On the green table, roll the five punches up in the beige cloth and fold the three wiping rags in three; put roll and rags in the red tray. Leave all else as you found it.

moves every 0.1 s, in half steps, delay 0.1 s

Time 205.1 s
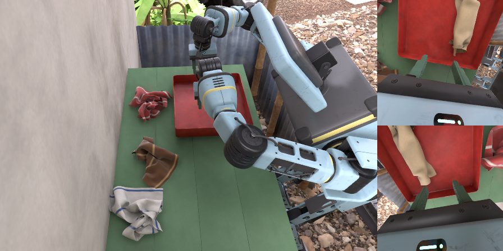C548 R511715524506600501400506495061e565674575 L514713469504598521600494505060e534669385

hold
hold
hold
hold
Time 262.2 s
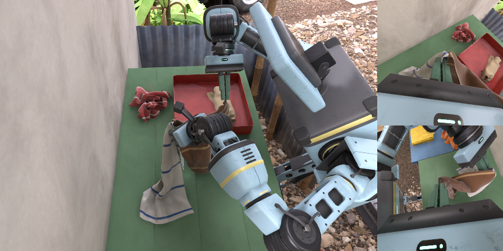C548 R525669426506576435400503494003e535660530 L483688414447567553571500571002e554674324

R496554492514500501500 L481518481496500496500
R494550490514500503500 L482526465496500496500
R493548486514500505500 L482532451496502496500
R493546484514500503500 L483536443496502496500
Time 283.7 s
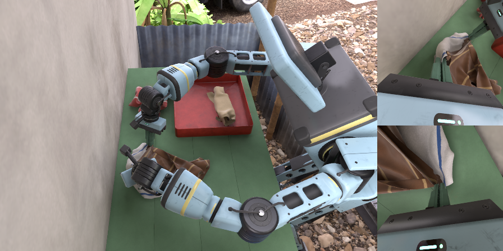C548 R460746450492598484409500542003e524686507 L451724401467577555586500552002e540691342

R511450484498492500500
R511446482498492502500
R513446481496494502500
R515448481494494502500e504468502 Le500498500
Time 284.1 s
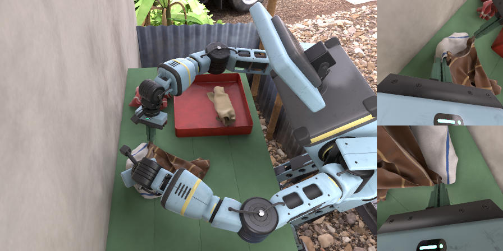C548 R462735446492598482407499537003e525680506 L451724401467577555586500552002e540691342

R517448479494492502500
R521446477494492502500
R525448475492492502500
R525446473490490504500
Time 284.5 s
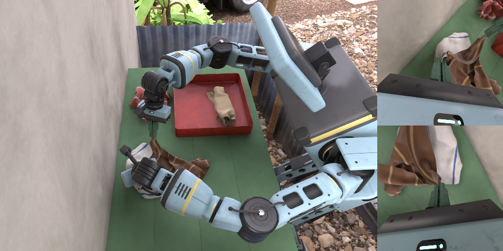C548 R466723441492597476405500532003e526674508 L451724401467577555586500552002e540691342

R527448471490490504500
R531448469490492502500
R531452469490492502500
R532454467490490502500
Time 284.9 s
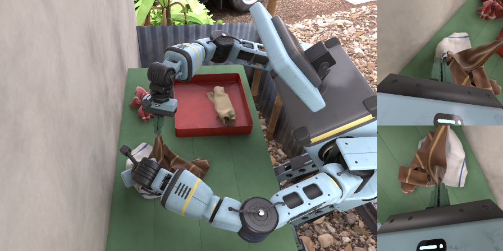C548 R472712435492595469403500525003e527669510 L451724401467577555586500552002e540691342

R534458468492492502500
R536462464492492502500
R538466462492492502500
R542468456492492502500
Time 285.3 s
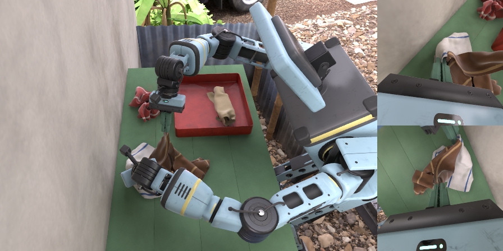C548 R479703427492592462402500519003e528666509 L451724401467577555586500552002e540691342

R546468452492494502500
R546470452492494500500
R542472456494494500500
R536478464494494500500
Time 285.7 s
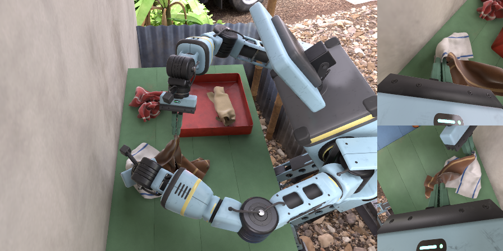C548 R489696417493590456401500515003e529663506 L451724401467577555586500552002e540691342

R529482469494496502500
R517490483
R506498496500498500500
hold
